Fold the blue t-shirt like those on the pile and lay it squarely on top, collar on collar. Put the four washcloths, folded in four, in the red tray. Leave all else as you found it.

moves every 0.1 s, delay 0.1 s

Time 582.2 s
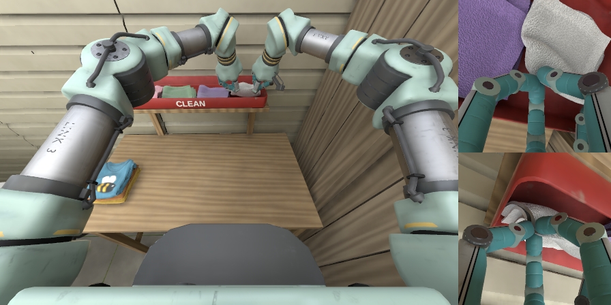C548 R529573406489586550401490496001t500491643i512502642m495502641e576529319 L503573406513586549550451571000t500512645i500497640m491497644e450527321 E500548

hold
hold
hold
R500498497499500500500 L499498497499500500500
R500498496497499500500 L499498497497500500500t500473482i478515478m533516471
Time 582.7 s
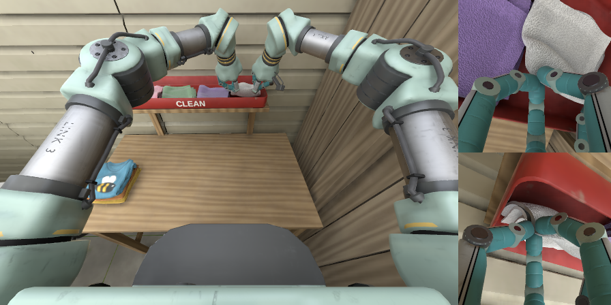C548 R529573406489586550401490496001t500491643i512502642m495502641e576529319 L503573406513586549550451571000t500512645i500497640m491497644e450527321 E500548

R499498496496499500500m527485475 L499498497496501500500t500475484i481514481m530514475
R499498496496499501500t500522484i468486475m525486477 L499498496496501500500t500479487i484512486m527513480
R499498496496500501500t500520487i471487479m522488481 L499498496496500500500t500483491i489509491m521510486
R499498496496500500500t500517490i474490484m519490486 L499498496496500500500t500485492i492508493m519508488
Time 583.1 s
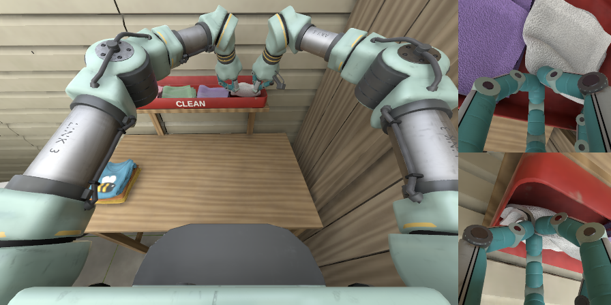C548 R529573405488588546401489495001t500491643i512502643m495502641e575528319 L503573405513588546551454573000t500512645i500497640m490497644e452527321 E500548

R499498497497500500500t500512493i480493489m513493491 L500497496t500489495i496505497m514505492
R500498497t500510495i482494491m511494493 L499498496497500500500t500499499i507499503m503499499
R500497497498500500500t500506496i486496494m507497496 L499498496t500505501i514495506m496495502
R500497496t500497500i496503500m497503501 L498498496t500506501i516494506m494494502
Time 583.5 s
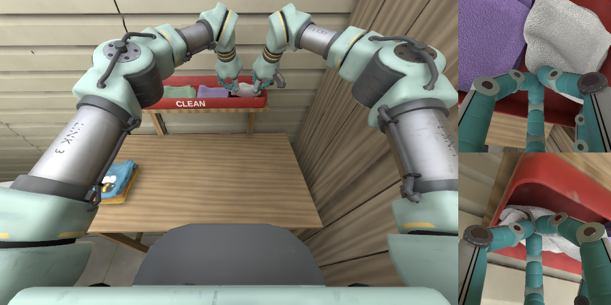C548 R529573405488589543401489496003t500491644i512502643m494502642e573528319 L503572405513590542551457575003t500513646i502496642m490496645e455527321 E500548

R500497496498500500500t500491502i503507503m490507504 L498497496499500500500t500508502i516493505m492494502
Rt500490503i505508503m488508505 L498497496498500500500t500504501i507496502m495497501
R499497497498500500500t500490502i508507502m488508504 L498497496t500503500i504498500m496498500
R500497497i506504501m493504502 L498497496498500500500t500503500i502499500m497499500
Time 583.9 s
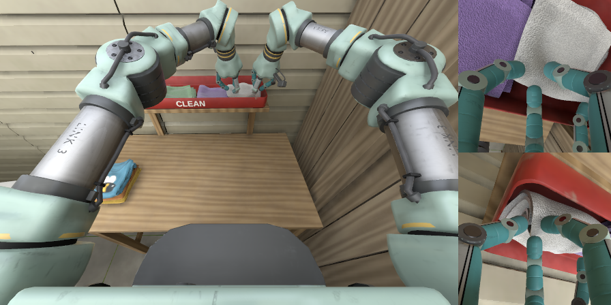C548 R529572404488590541401489496020t500482646i515509646m485509646e573527319 L503572405513590541551459576024t500520647i518490647m483490647e457527321 E500548

R500496497498500500500
L498497496499500500500t500502500m498499500
L498498496499500500500i501499500
Rm500500499 L498498496
